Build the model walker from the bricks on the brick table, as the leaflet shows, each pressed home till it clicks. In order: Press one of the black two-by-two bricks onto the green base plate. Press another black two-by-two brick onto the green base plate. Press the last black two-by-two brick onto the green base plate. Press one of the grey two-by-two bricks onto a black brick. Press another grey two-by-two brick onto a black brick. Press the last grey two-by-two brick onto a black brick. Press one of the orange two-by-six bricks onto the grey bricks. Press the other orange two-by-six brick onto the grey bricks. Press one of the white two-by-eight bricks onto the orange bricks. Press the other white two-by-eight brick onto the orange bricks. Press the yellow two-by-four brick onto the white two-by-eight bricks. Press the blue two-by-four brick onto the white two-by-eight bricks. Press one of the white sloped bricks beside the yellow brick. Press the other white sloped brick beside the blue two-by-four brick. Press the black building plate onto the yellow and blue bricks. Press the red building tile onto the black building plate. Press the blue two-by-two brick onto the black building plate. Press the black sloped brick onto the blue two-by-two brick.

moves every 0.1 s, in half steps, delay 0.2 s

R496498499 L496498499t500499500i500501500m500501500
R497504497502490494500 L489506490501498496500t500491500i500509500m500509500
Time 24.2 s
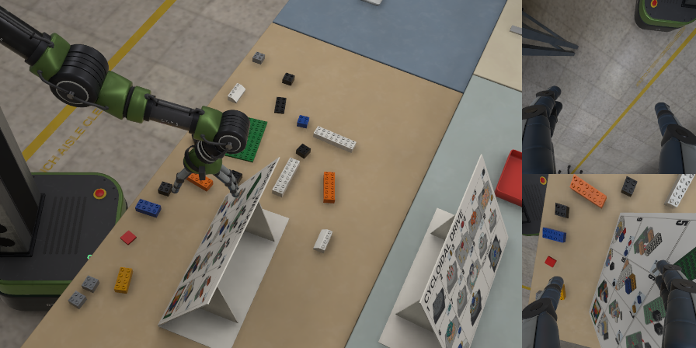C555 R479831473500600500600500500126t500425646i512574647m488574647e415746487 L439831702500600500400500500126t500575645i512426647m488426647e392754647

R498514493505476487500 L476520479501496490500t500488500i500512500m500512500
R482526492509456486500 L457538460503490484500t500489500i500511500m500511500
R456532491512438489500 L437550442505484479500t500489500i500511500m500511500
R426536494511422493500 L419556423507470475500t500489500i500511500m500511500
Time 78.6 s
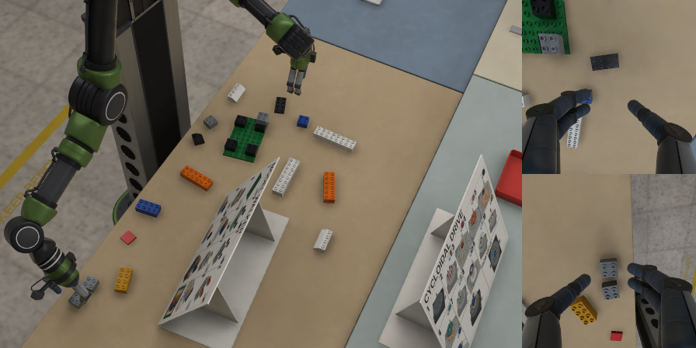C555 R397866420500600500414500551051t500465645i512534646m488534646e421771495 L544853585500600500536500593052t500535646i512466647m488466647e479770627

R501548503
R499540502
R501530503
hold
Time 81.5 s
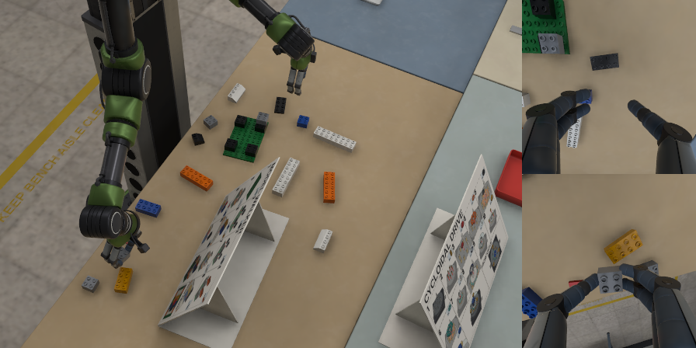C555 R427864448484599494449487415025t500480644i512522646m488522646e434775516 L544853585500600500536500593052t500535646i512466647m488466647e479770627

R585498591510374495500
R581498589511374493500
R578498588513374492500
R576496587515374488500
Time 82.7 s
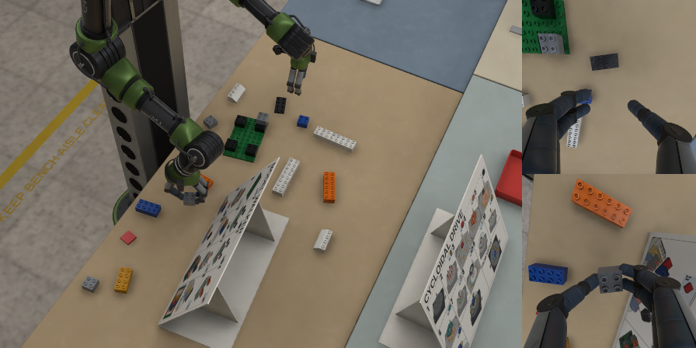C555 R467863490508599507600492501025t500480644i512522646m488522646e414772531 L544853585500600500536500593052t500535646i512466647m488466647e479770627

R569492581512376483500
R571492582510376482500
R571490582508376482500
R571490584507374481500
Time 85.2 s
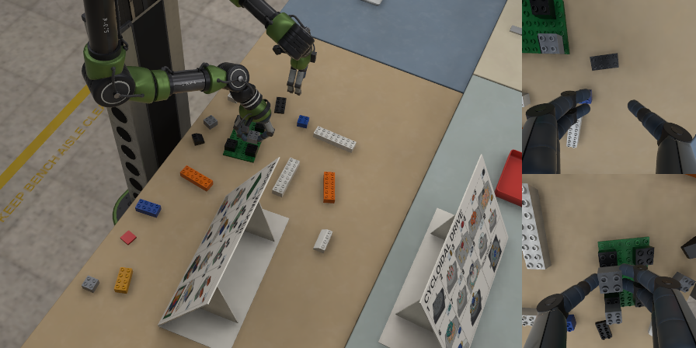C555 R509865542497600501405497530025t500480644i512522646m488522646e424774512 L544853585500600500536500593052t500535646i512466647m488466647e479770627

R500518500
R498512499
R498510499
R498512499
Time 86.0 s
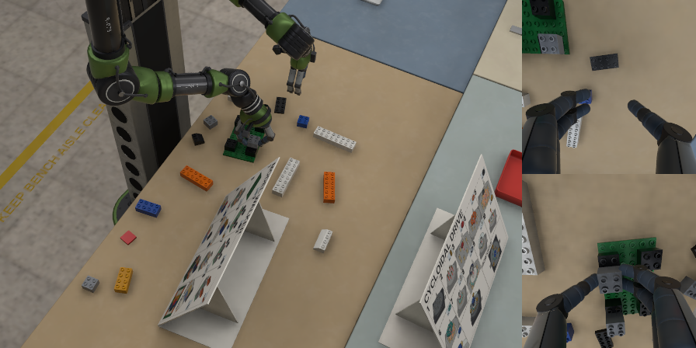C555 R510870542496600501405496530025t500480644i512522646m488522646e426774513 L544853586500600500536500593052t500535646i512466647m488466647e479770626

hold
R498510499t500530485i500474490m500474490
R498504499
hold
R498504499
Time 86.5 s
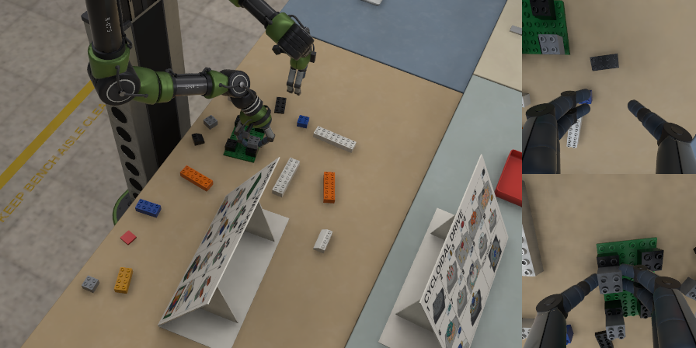C555 R510871542497600501405497530025t500480644i512522646m488522646e427774513 L543853585500600500536500593052t500535646i512466647m488466647e479770626

hold
hold
R498502499t500523490i500480493m500480493 L477500500495490496500
R498500499t500508497i500493498m500493498 L451500502489480494500
R498498499t500499500i500501500m500501500 L416500503481466493500
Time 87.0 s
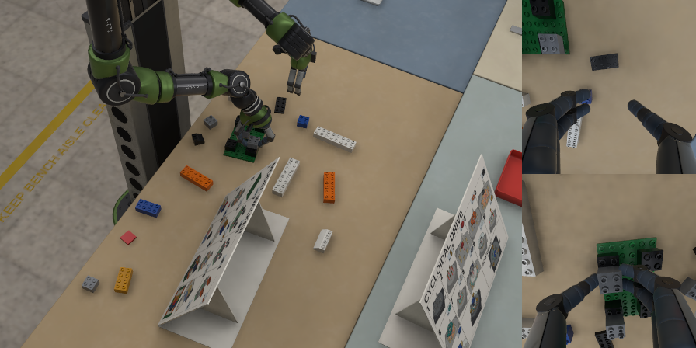C555 R510871542496600501405496530025t500480644i512522646m488522646e427774513 L544853585500600500536500593052t500535646i512466647m488466647e479770627

R498492499t500498500i500502500m500502500 L391498505473458493500
R498470499t500497500i500503500m500503500 L367498501463452498500
R501446496499504502500t500497500i500503500m500503500 L353498498453448503500
R517424481498516506500t500489501i500509500m500509500 L351502489447448513500
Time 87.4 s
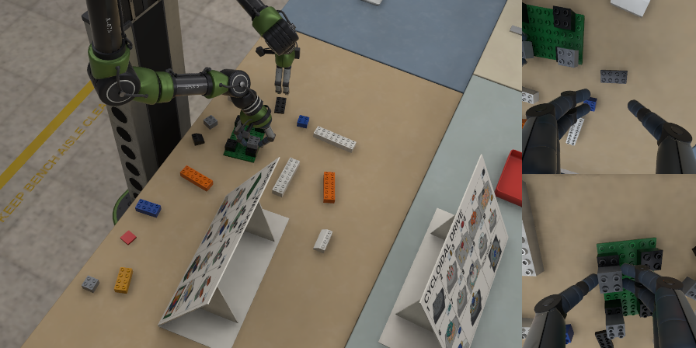C555 R510870542496600501405496530030t500478644i512525646m488525647e426774513 L531853585505599490519509598052t500535646i512466647m488466647e476767636

R535414461499530510500 L358504483445450523500
R556412435497546516500t500492501 L364510472450444536500
R574412409493558519500 L363516461458434549500
R586410390488558515500t500498500 L365524449484428554500
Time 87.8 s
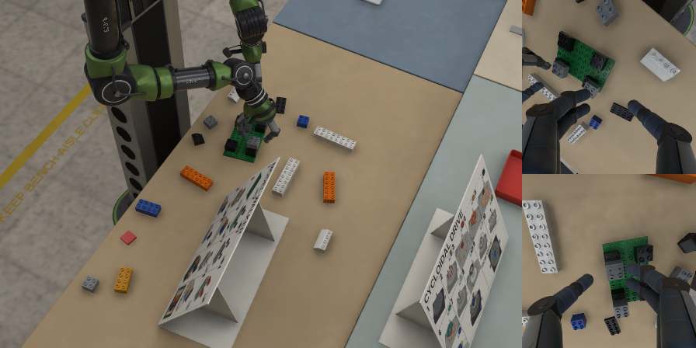C555 R513859539493600501408494540048t500468645i512532646m488533647e425774513 L507854583507593464490536593052t500535646i512466647m488466647e482758658

R587404382482552509500 L372532441517428550500
R584400379478546501500t500499500 L388530438549442536500
R577400374477542494500 L408524443569460520500
R569406374481544489500 L434518452570478505500
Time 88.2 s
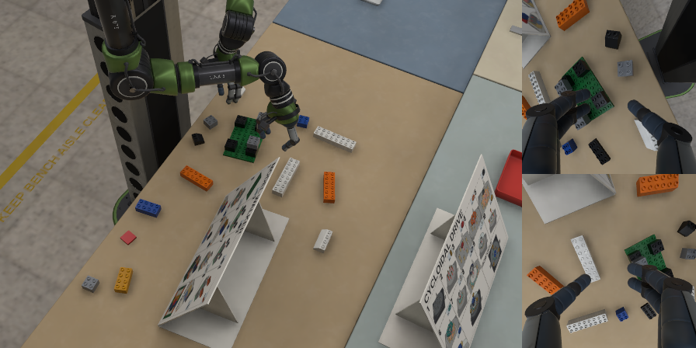C555 R526844522486599498425490566052t500465645i512534646m488534647e435775517 L487858575499591458447535577052t500535646i512466647m488466647e505757661

R559416377486546487500 L458522462560490497500
R550428386493548485500 L477526475542496495500
R539440393499548485500 L488530485
R530450407503544484500 L495524496
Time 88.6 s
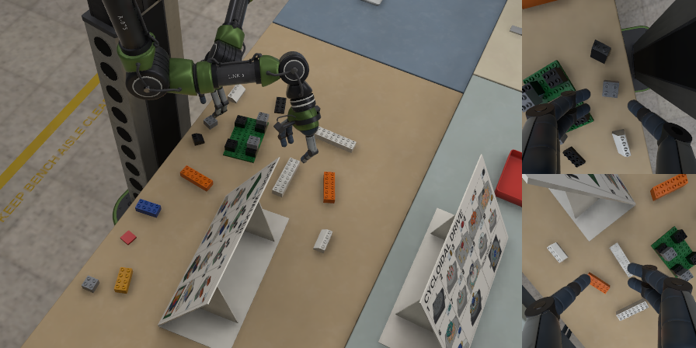C555 R537829502490599492444501583052t500465645i512534646m488534647e446774518 L477862568499600493435505576052t500535646i512466647m488466647e507769638

R522458419503538484500 L498514499
R513468437504530489500
R506476453503522492500
R502484471502514494500
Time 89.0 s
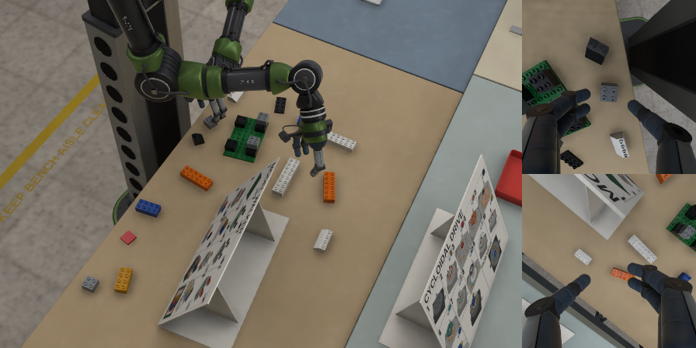C555 R543821487497600496466503594052t500465645i512534646m488534647e452773515 L476866567500600500435500576052t500535646i512466647m488466647e505772629

hold
R499496496
hold
hold
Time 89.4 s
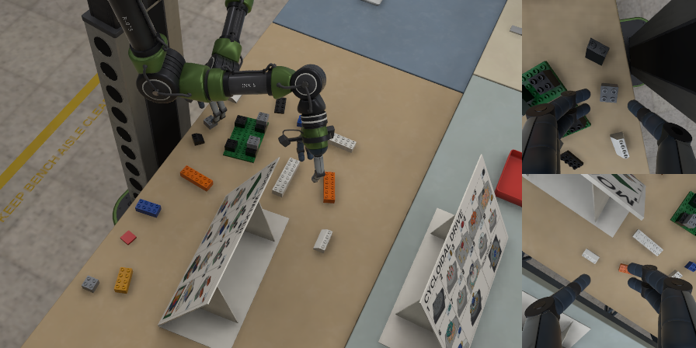C555 R544819482500600497473502596052t500465645i512534646m488534647e454773514 L476866567500600500435500576052t500535646i512466647m488466647e505772629

hold
hold
L497500501
R497498501 L496500501
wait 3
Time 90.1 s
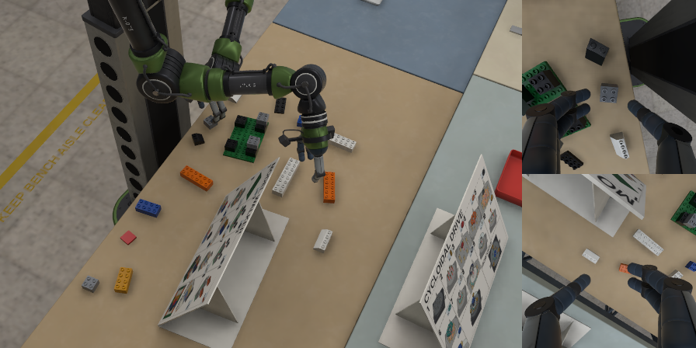C555 R544819482500600497473503596052t500465645i512534646m488534647e454773514 L476866567500600500435500576052t500535646i512466647m488466647e505772629

L499518502503502499500
L499536502
L500550500
L500550500
L500542500
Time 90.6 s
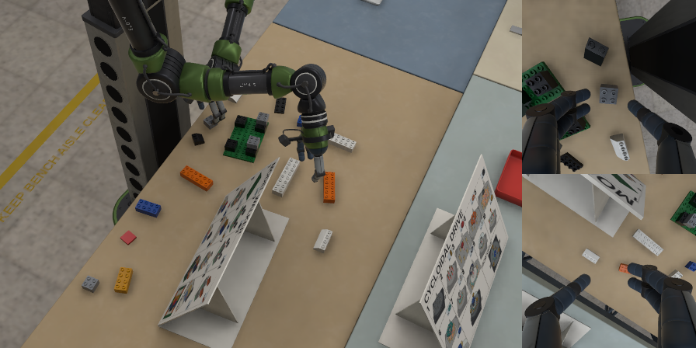C555 R544819482500600497473503596052t500465645i512534646m488534647e454773514 L476868567500600500435500576052t500535646i512466647m488466647e505772628

L499532502
hold
L497508501
hold
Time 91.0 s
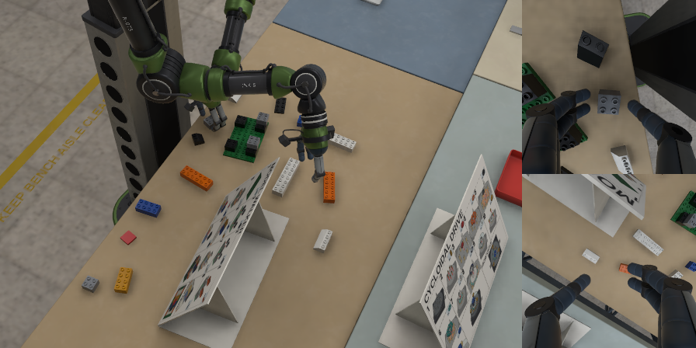C555 R544819482500600497473503596052t500465645i512534646m488534647e454773514 L476875567500600501436499577052t500535646i512466647m488466647e504773624

hold
hold
R493490489501516498500 L499502502t500491500i500508500m500508500
R487482476500532494500 Lt500487500i500512500m500512500
R478468454498556489500 Lt500487500i500512500m500512500
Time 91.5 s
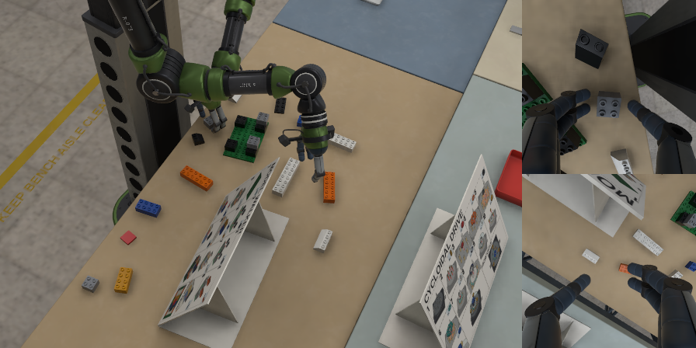C555 R544819482500600497473503596052t500465645i512534646m488534647e454773514 L476876567500600501436500576052t500535646i512466647m488466647e504773623

R465458435494572485500 Lt500487499i500512500m500512500
R444448411489582483500 L498500499t500494500i500511500m500511500
R425440398484582486500 L498496499t500488495i500508497m500509497
R404440391486576493500 L497476501t500475488i500517492m500517492
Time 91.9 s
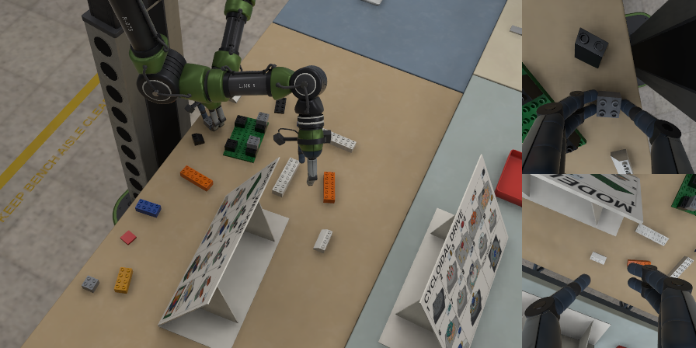C555 R541815476504600496498504600052t500465645i512534646m488534647e455772513 L476877567500600501436500576028t500523646i512477647m488477647e504773623

R395440394492568499500 L504452501500496500500t500465480i500524488m500524488
R389450405501556504500 L537432504500476500500t500468483i500525489m500525489
R391460418508544507500 L573426508502452501500i500527489m500528488
R394474434510534508500 L605432513501432498500t500471485i500528488
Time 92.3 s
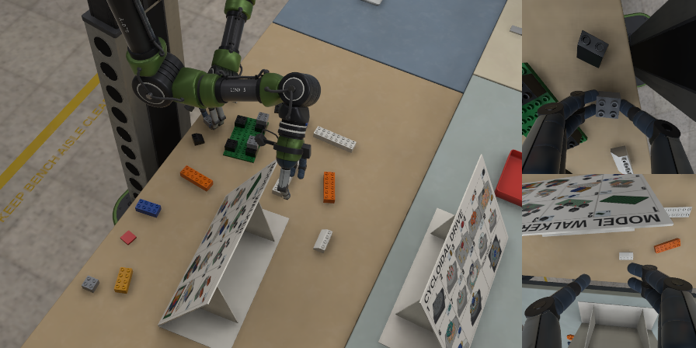C555 R528805459507599487541509591052t500465645i512534646m488534647e453773511 L476874567500600501435500576025t500520644i512477646m488477647e504773625

R400484447511524506500 L616444514499424496500
R411492459511518506500 L602468516496430492500
R424496470509512505500 L578490512496444492500
R444498479507508504500 L547510510496464492500
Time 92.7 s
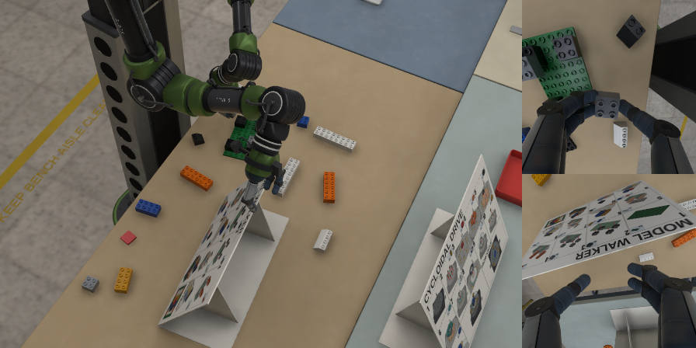C555 R511800446502600491560507580052t500465645i512534646m488534647e450773508 L490863569499600501415499553025t500519644i512477646m488477647e496770636

R460500486503506503500 L524520504
L509518503
R490500499
hold
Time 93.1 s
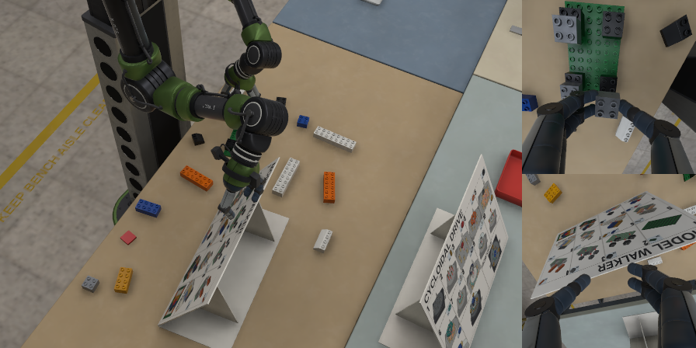C555 R501800442499600495564504576052t500465645i512534646m488534647e448773507 L500862570502600499405503530025t500519644i512477646m488477647e488769637

R497498501500500500500
hold
hold
L496508501499500497500
L493518502499502496500
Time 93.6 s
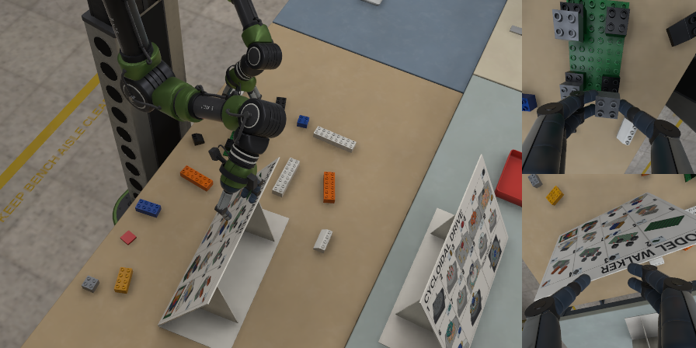C555 R500800442499600495565505576052t500465645i512534646m488534647e447773507 L501864570503600499405503529025t500519644i512477646m488477647e488769637

L495528502
L497530503
L497526501
L497518501
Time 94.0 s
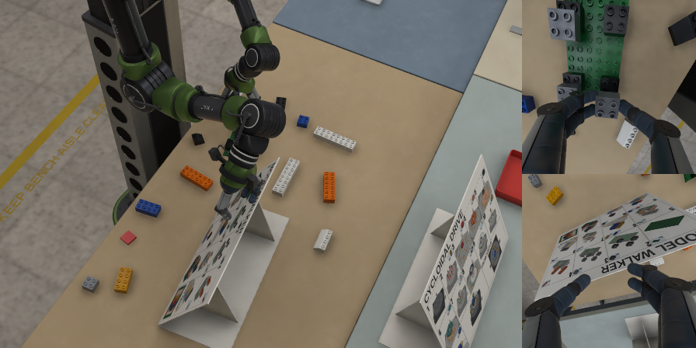C555 R500800442499600495565504576052t500465645i512534646m488534647e447773507 L500866570505600499405505530025t500519644i512477646m488477647e489769637

L498514499
L499510502
L499512502
L499514502
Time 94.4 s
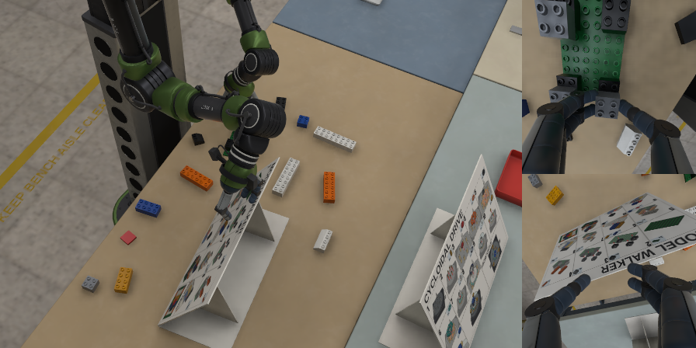C555 R500800441499600495565504576052t500465645i512534646m488534647e447773507 L500870570505600499405505530025t500519644i512477646m488477647e489769636

L497518501
L497520501t500470484i500526490m500527489
L499520502
hold
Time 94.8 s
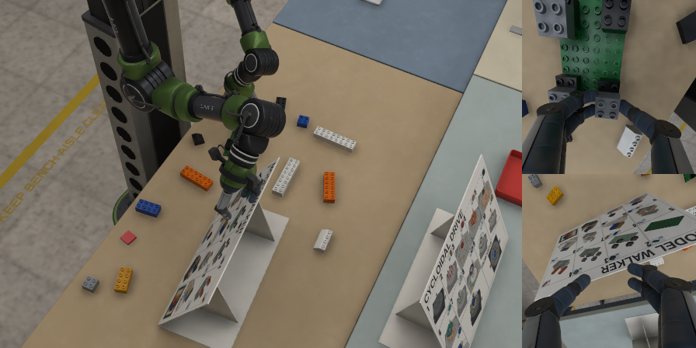C555 R499800442499600495565504576052t500465645i512534646m488534647e447773507 L500870570505600499405505530024t500519644i512477646m488478646e489769635

L499514502
L499508502
hold
hold
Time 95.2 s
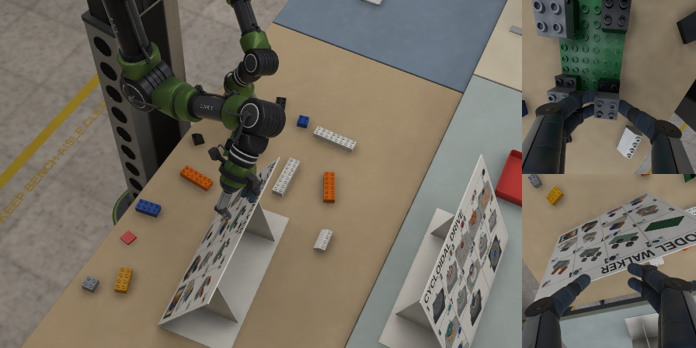C555 R499800442499600495565504576052t500465645i512534646m488534647e447773507 L500870570505600499405506530024t500518643i512476646m488477646e490770635

hold
hold
hold
R475506498503506497500 L499502502t500485494i500514496m500515496
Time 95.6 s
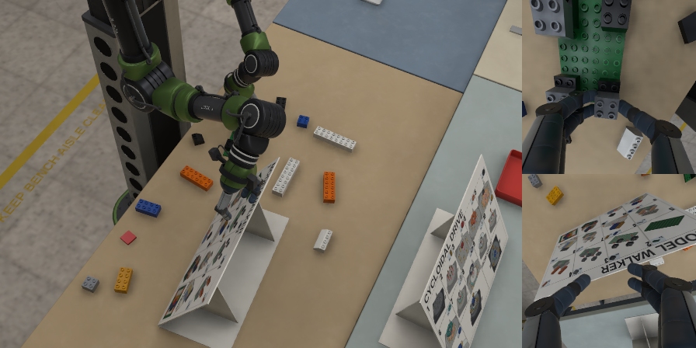C555 R500800442499600495565504576052t500465645i512534646m488534647e447773507 L500871570505600499405505530024t500518643i512476646m488477646e490770635

R449516493506514496500 L499500502t500501500i500501500m500501500
R415530488508526494500 L499498502t500501500i500499500m500499500
R391542484510536495500 L497494501t500502500i500497500m500497500
R372558484510546497500 L497476501t500502500i500496500m500496500
R362570482510552501500 L503456499500498500500t500506501i500495500m500495500
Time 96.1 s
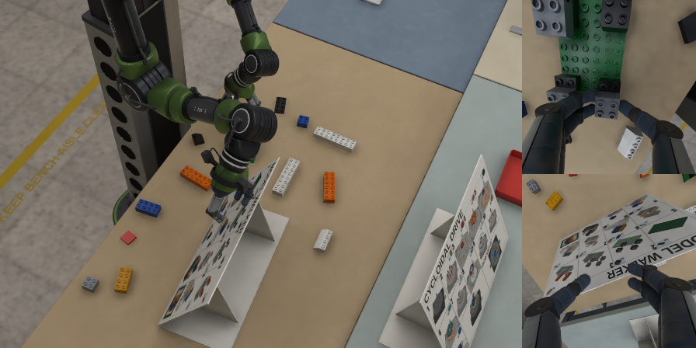C555 R494802440500600498570501572052t500465645i512534646m488534647e444774509 L500871570505600499405505530028t500521643i512475646m488475647e490770635

R359582485509556505500 L526444486504484501500t500507502
R359586485508558507500 L557444471510468501500t500507502i500498500m500498500
R360590488506558508500 L594454454512452502500
R361590486504558508500 L619462444512444502500
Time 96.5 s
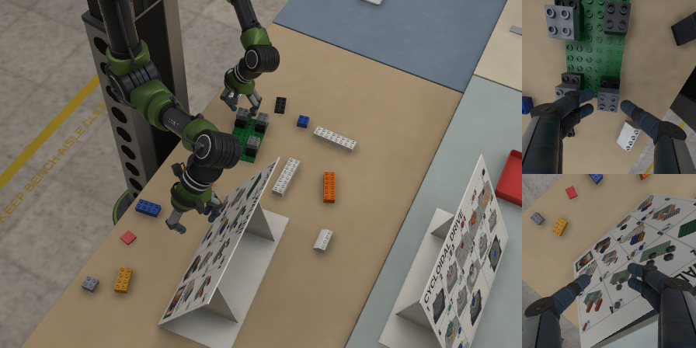C555 R473813437501600504586497550052t500465645i512534646m488534647e438775512 L501866570505600499404505529038t500526644i512470647m488471647e488769637

R363592487501556509500 L635472439508440501500t500502500
R362594489499556508500 L642480439506442500500
R363594491499554508500 L643486441503444499500
R365594494497552508500 L644488444501446498500
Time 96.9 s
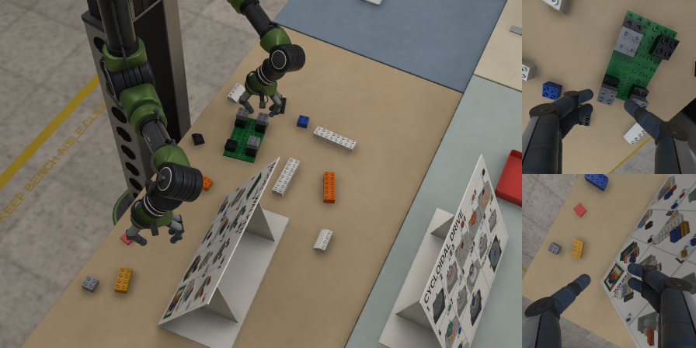C555 R450827435500600507598499520052t500465645i512534646m488534647e436775515 L518859562502600506400502501043t500530645i512470647m488470647e487772624

R366596496496550507500 L644488444499448497500
R368598497494548504500 L646488445497450497500
R374592497491546501500 L643488446494450498500
R385584496489542501500 L640488449492452497500
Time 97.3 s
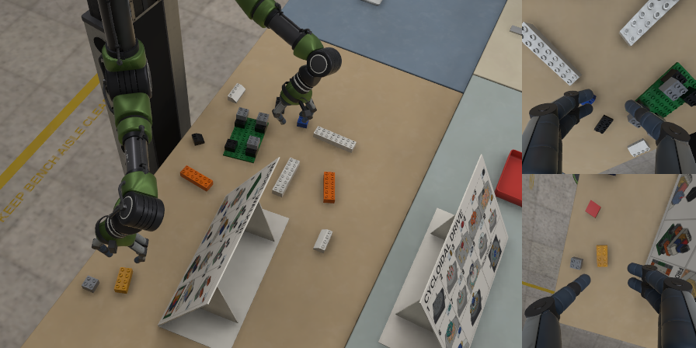C555 R428843433498600507599502490052t500465645i512534646m488534647e435775512 L541857552500600508405502470044t500531645i512470647m488470647e497775608

R408574498489534501500 L630488454492456497500
R430564499492526499500 L620488459492462497500
R458552500494516500500 L600490467493468496500
R478540501 L583492474495472496500
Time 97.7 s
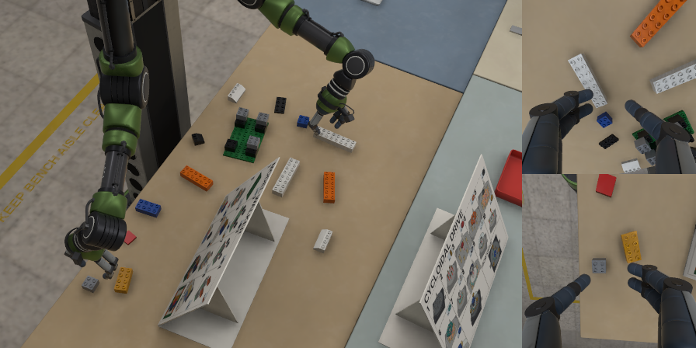C555 R409858432500600503594501466052t500465645i512534646m488534647e433774506 L564855543499600504416501445044t500531645i512470647m488470647e512773598

R493524502 L562494481495480496500
L543494487496486499500
L523496493496492499500
R499500502
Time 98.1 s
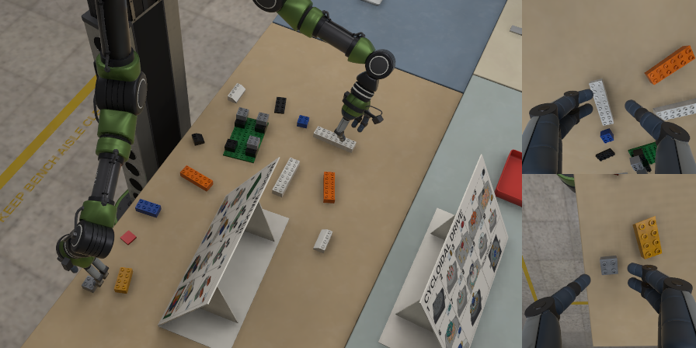C555 R404865432500600500591500460052t500465645i512534646m488534647e432774502 L579854538500600501427501432044t500531645i512470647m488470647e523771592

hold
hold
hold
R501518503
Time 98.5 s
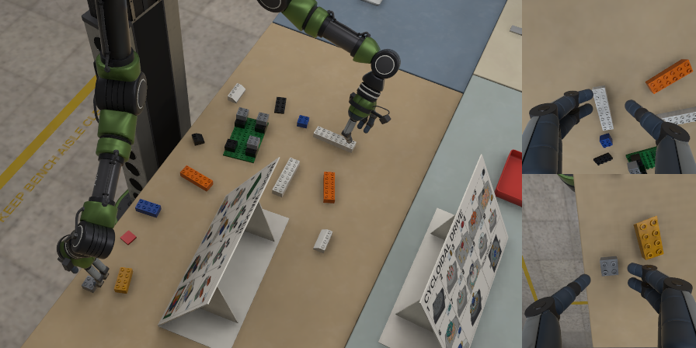C555 R404866432500600500591500460052t500465645i512534646m488534647e432774502 L582854537500600500429500429044t500531645i512470647m488470647e525770591

R501536503
R502550505
R501550503
R499540502
R499530502
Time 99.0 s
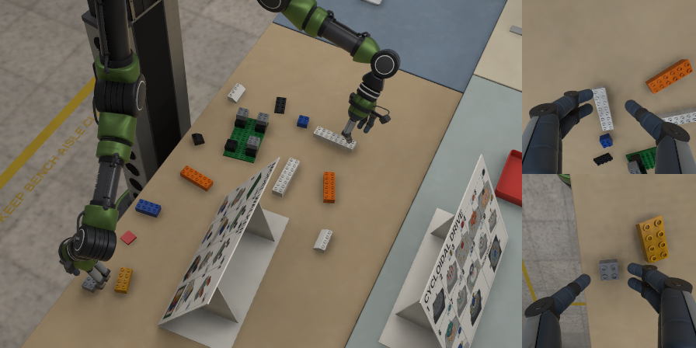C555 R404870432500600500591500460052t500465645i512534646m488534647e432773500 L582854537500600500429500429044t500531645i512470647m488470647e525770592

R499516502
hold
hold
hold
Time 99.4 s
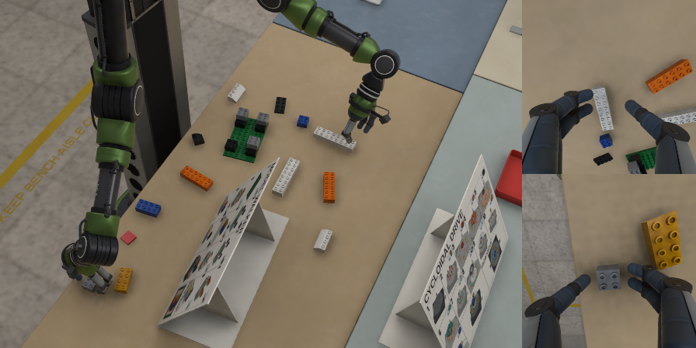C555 R404876432500600500592500460052t500465645i512534646m488534647e431772496 L582854537500600500429500429044t500531645i512470647m488470647e524770592

R499500502t500504500i500496500m500496500
R499502502t500512500i500488500m500488500
Rm500488500
Rt500512500i500488500m500488500
Rt500511500i500488500m500488500
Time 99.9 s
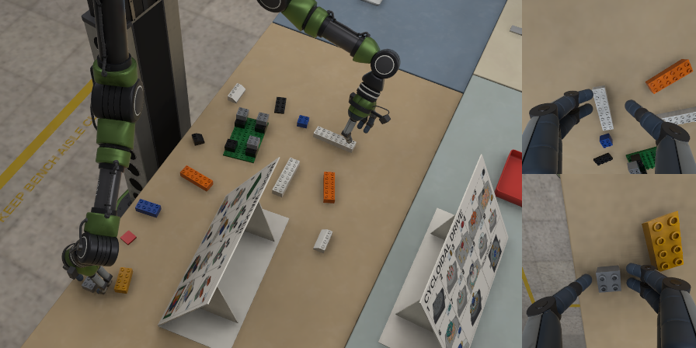C555 R404877432500600500591500460044t500469645i512530646m488530647e431772496 L582854537500600500429500429044t500531645i512470647m488470647e524770592

R499494502t500507497i500495498m500494498
R499476502t500519491i500486494m500485494
R502456505499498502500t500530483i500477489m500477489
R525444526504484508500t500530484i500476490m500476489
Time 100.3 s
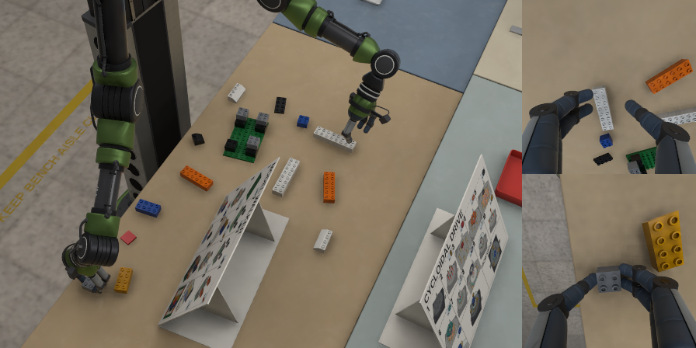C555 R404877432500600500592500460028t500477646i512522647m488522648e431772496 L582854537500600500429500429044t500531645i512470647m488470647e524770592

R554444552510470514500t500530485i500474489m500473488
R583454584512454519500t500529486
R600464602514442520500
R608474616514432515500
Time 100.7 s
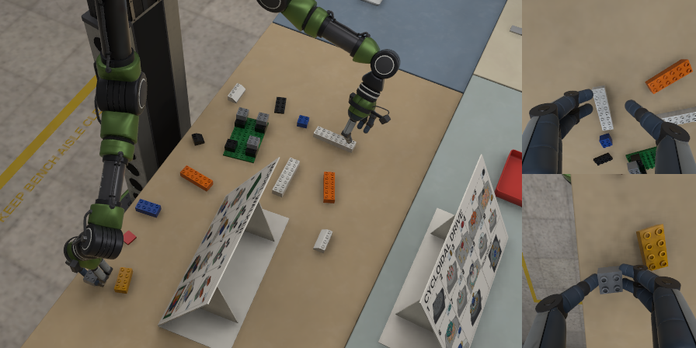C555 R407869435497600502594504466025t500480643i512522646m488522646e433774504 L582853537500600500429500429044t500531645i512470647m488470647e524770592

R610482618513426511500
R608488622516422503500
R608490622515416499500
R606492623519410494500
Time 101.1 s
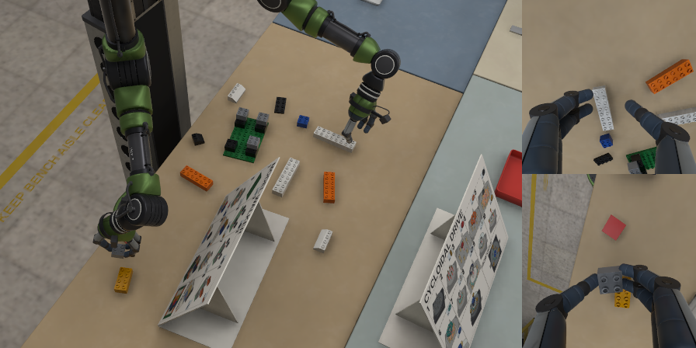C555 R424864452485599506599515500025t500480644i512522646m488522646e433774525 L583854537500600500429500429044t500531645i512470647m488470647e525770592

R603494624521404488500
R601494626524400485500
R599494625525396481500
R595494624526394479500
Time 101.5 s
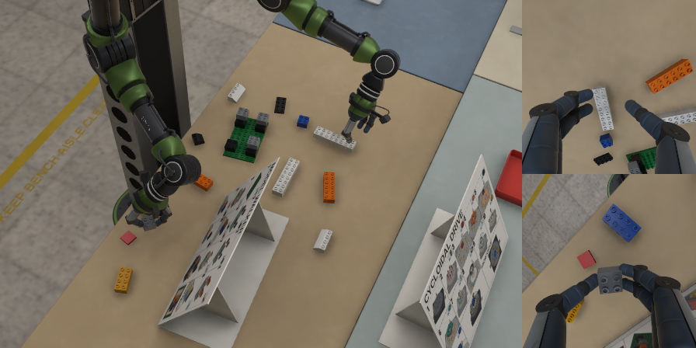C555 R442863472482598507587512548025t500480644i512522646m488522646e419771537 L582854537500600500429500429044t500531645i512470647m488470647e525770591

R591494622527394477500
R589494622526392479500
R587492621526392479500
R585492622524392481500t500528487i500473489
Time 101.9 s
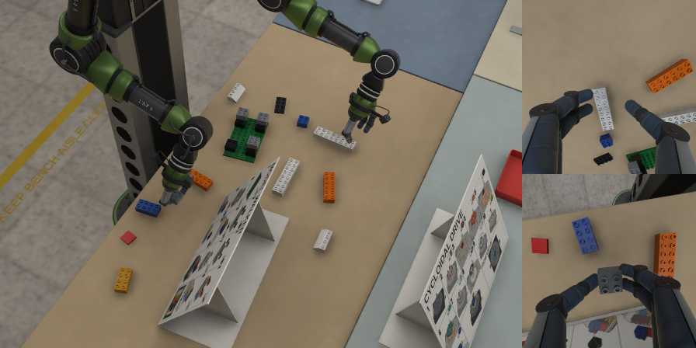C555 R458862491486598511547497588025t500480644i512522646m488522646e402768531 L582854537500600500429500429044t500531645i512470647m488470647e525770591

R582492624521392482500
R582492625515390482500
R581492627511390481500
R578494629505390479500
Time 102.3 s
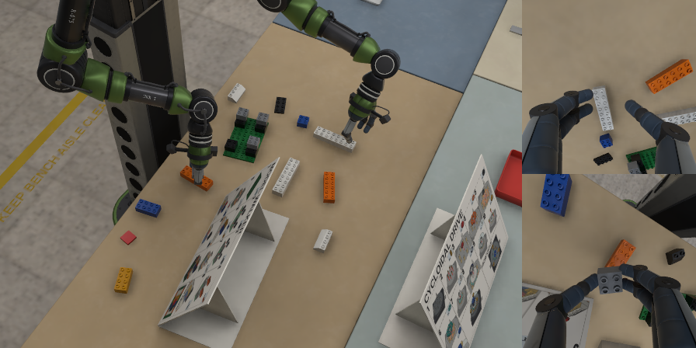C555 R472860510487598515488483598025t500480644i512522646m488522646e398767515 L582854537500600500429500429044t500531645i512470647m488470647e525770591

R575496627501394479500
R565494618495400479500
R557494604492410480500
R543504583491428482500
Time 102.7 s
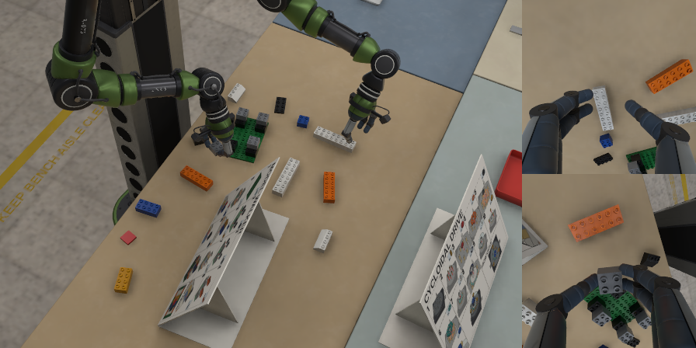C555 R484859530489599511432485572025t500480644i512522646m488522646e406769504 L582854537500600500429500429044t500531645i512470647m488470647e525770591

R531518564492446487500
R519528538496468492500
R506530519
R502522507501494498500
